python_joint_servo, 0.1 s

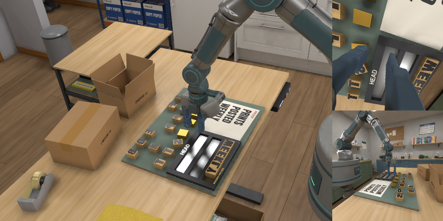R joints 17 47 103 1 30 -90, 553 -161 68, 0 1 -100, -95 32 1, 40. Torso joints 253. Base. Camera 362 856 982, 23 -75 -62, -97 -21 -10
arm.servo_j([0.303, 0.828, 1.798, 0.019, 0.517, -1.566])
arm.gripper.move(0.040)
torso.move(0.253)
base.move(0.000, 0.000, 0.000)

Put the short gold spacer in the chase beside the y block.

arm.servo_j([0.364, 0.882, 1.676, 0.007, 0.579, -1.616])
